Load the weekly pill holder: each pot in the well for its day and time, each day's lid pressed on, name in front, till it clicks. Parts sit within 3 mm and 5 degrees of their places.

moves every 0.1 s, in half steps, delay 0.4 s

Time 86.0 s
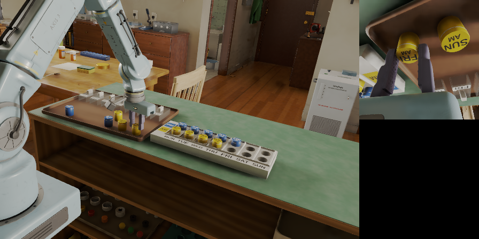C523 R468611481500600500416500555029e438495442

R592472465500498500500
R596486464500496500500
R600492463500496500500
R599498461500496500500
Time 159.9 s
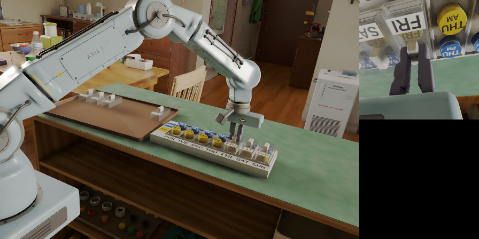C523 R550604457501600501411501546011e484516427

R500502500
R499498498
R499496498
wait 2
R500496500498500501510
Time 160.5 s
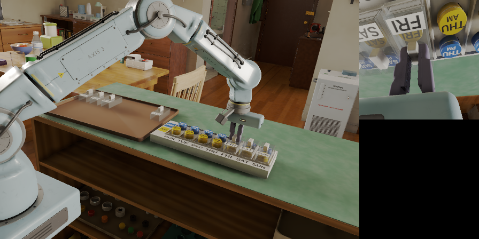C523 R550604457501600501411500546011e483515427

R500496500498500501509
hold
hold
hold
hold
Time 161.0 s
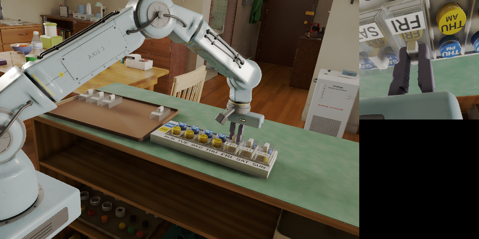C523 R549604457500600501411500546016e483515427

hold
R497484500
R491466505
R472446519
R452442537502500499500
R429458552502498499500
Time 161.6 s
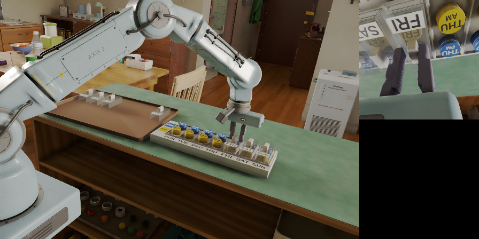C523 R549603457500600500411500546020e483515427

R417484560502498499500
R415498564
R412500564503500500500
R414500562503498500500
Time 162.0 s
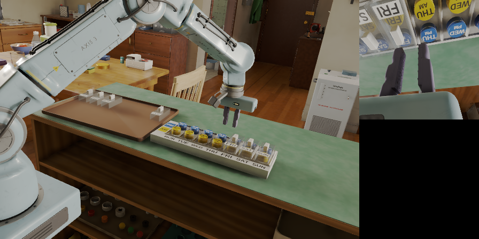C523 R541592462501600501411500546020e477508427

R414500562502498499500e444484530
R413500565502498499500e443486532
R409500566
R412500564503500500500
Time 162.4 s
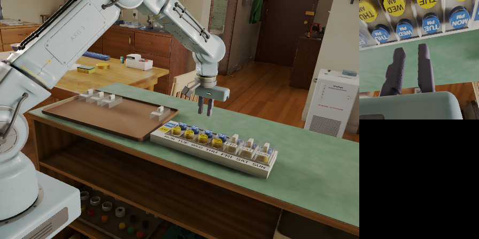C523 R522591476501600503411500546020e465501432

R415500564
R412500564502498499500
R411500565502498499500
R414500562503498500500
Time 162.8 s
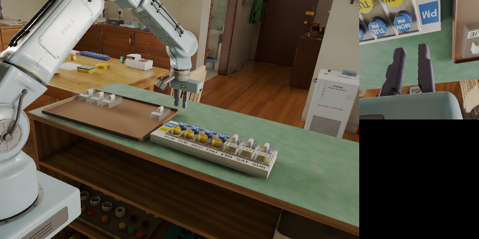C523 R502591489502600504410500544020e453498439

R412502564503498500500
R414502562
R412500564503498497500
R413498565
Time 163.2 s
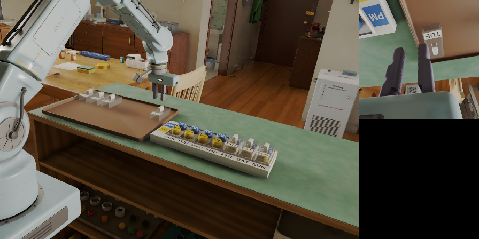C523 R483591503503600505410500544020e442497444

R412500564503500500500
R414502562503500500500
R412500564503498500500
R412500564502498499500
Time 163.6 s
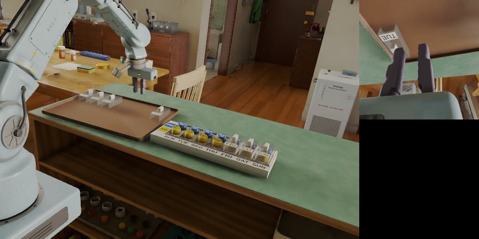C523 R463591517504600507410500543020e431499449

R414500562502498499500
R414502562503498500500
R415506564
R417514563502500499500
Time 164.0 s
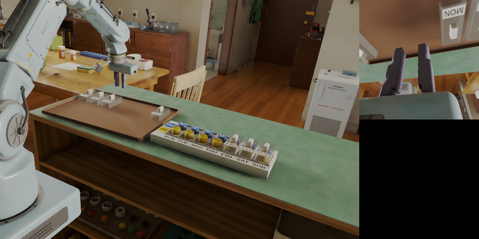C523 R446591529504600509409500542020e420504455

R414520562504498499500
R421536556504498499500
R433548548
R458550531
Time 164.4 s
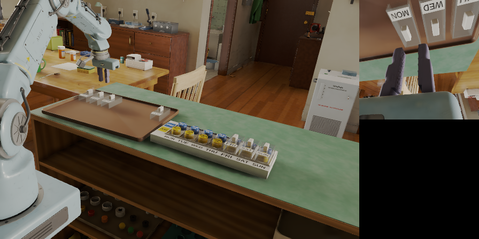C523 R424592544505599510409500541020e411513462

R482540513503500500500
R495520504
R498508501
hold
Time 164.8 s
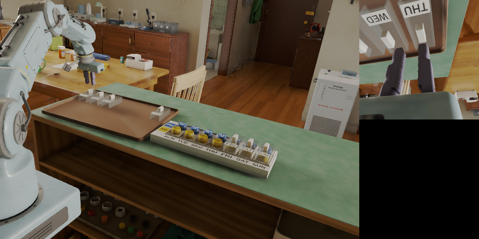C523 R408600555506599512409500540020e403528470

hold
hold
hold
R505508506
R509518511
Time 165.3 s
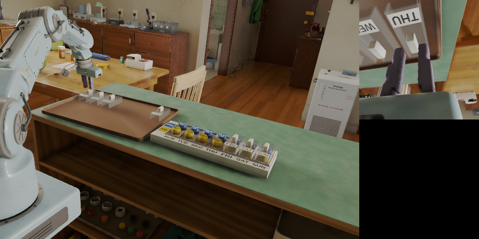C523 R407604556505599513409500540020e401532471

R508528506
R506526500500500500488
R503518497
R503506500
hold
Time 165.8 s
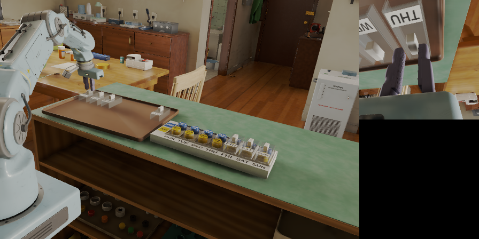C523 R408607558505599513409500540020e402535472

R500500500
hold
R500500500500500500495
hold
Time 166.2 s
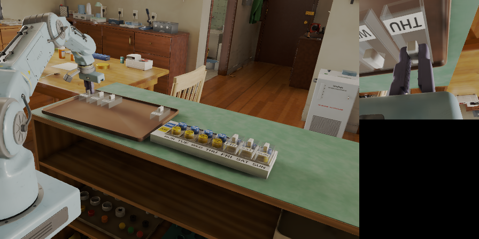C523 R409610558505599513409500540011e403536473

hold
R502482499
R505462496
R517440486
R534430473e506436473
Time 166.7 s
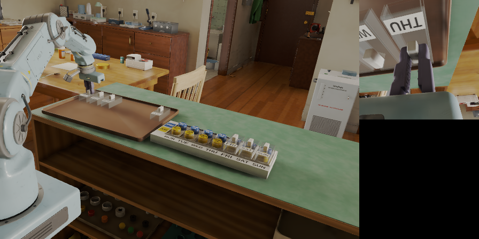C523 R409610558506599513409500540011e403536473

R560446456
R575472443500502500500
R585490436
R584496435
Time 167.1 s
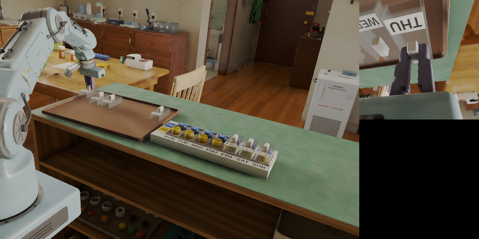C523 R410603556505599513409500540011e403531471

R584500435
R582502436500502500500
R582502436
R585500436
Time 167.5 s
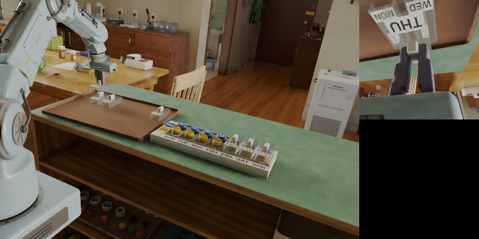C523 R425595545505599513409500541011e409515464

R583500437497502500500
R585500433
R584500435
R584500435500502500500
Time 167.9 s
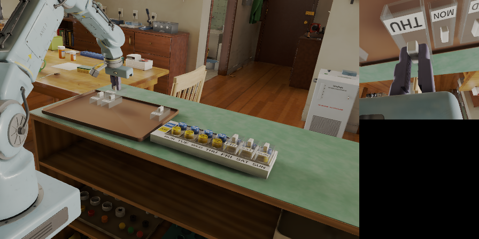C523 R444595531506599513409500542011e419505456

R585502436
R584502435
R582500436
R584500435500502500500
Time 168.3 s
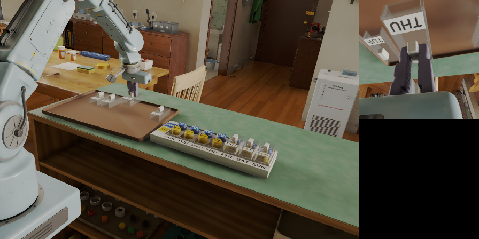C523 R463595517506599512410500543011e430500450

R587500435
R587500435e546498473
R582500436
R582502436499502498500
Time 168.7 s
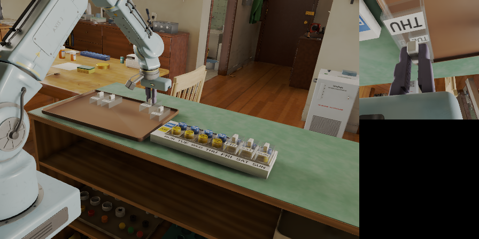C523 R482596503506599512410500543011e441497443

R587500435
R583500437500502500500
R582502436
R584502435
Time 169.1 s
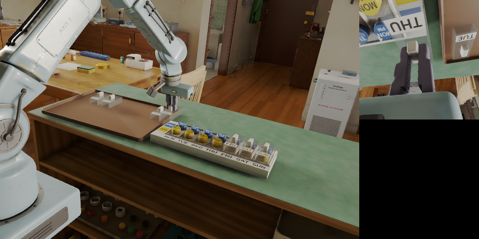C523 R500596489505599512410499544011e452496437

R582500436502502499500
R576500441
R560502453
R539502471
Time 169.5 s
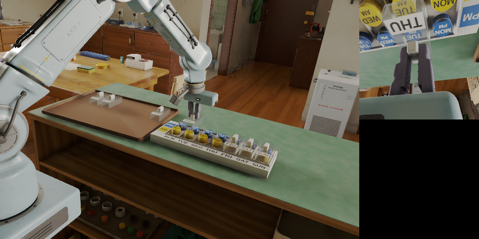C523 R520596475506599512411500545011e463498430

R516498488
R505500496
hold
hold
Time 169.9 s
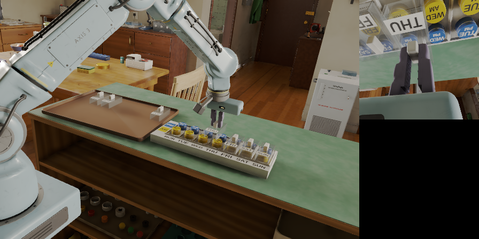C523 R536596463506599513411500546011e473501423

R502504506
R504512510
R502524509
R500530503
R500526500
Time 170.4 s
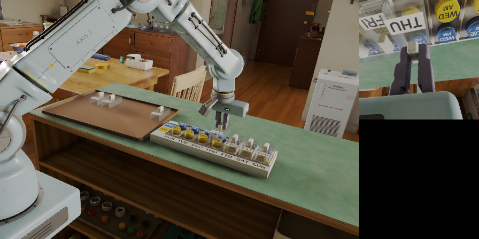C523 R538596461506599513411500546011e475502422

R500524500
R500532500
R501540502
R501542502
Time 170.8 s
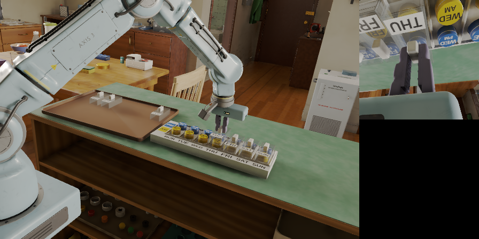C523 R539601463506599513411500546011e476505424

hold
hold
R500520500
R500502500
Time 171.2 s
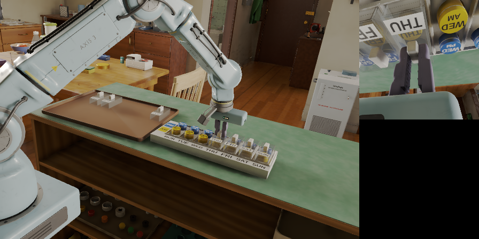C523 R539604463507599513411500546011e478506425

R500498500
R500496500
R500496500498500501500
hold
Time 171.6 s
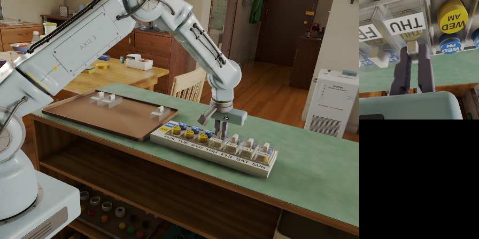C523 R539604463507599513411500546011e477506424

R500496500498500501510
R500496500498500501509
hold
hold
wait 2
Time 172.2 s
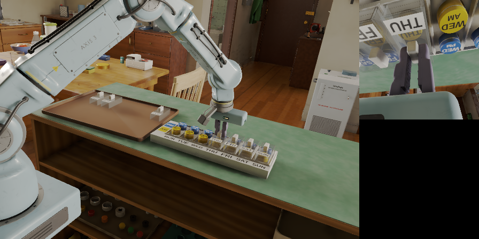C523 R539604463507599513411500546011e477506424

R497484500
R491466505
R473448521
R452442537498498501500
R434458552496498501500
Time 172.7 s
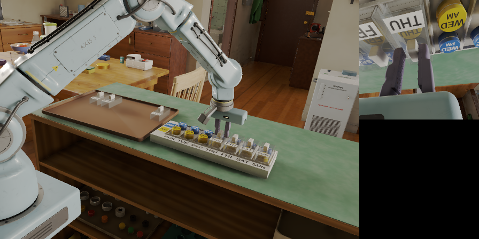C523 R539603463506599512411500546020e477506424

R421484561
R415500567497498503500
R416498565
R419500566498498501500
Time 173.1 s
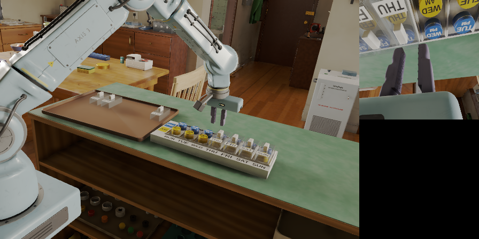C523 R533593467506599512411500546020e471500425

R415500569
R415500567497500503500
R415500567497498503500e446504539
R416502565
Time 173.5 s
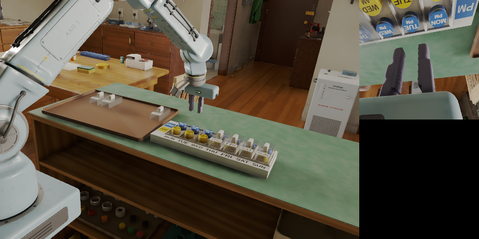C523 R515591480505599510411500545020e460496431

R416502565497500500500
R418500564496500501500
R418500567497498503500
R416500565
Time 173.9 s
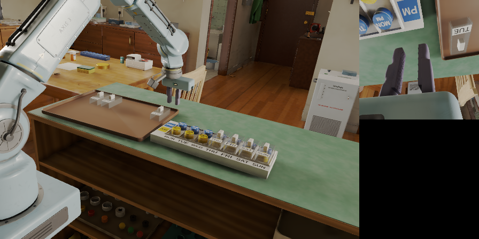C523 R496591495504600508410500544020e448496439

R416500565498498501500
R415500567497498503500
R418502567
R415502567498498501500
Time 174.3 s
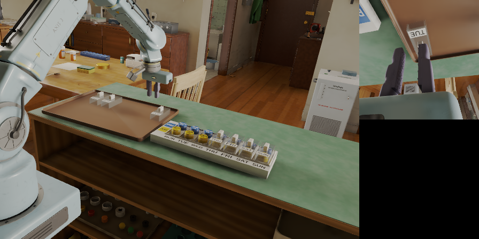C523 R477591509503600506410500543020e438499447

R415500567
R416502565498498501500
R416506565497498503500
R418514564
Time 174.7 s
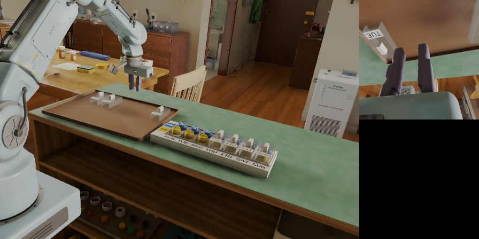C523 R461591521502600504409500542020e429504454

R418522564498498501500
R427538559497498500500
R440550550498500501500
R461550531498500501500
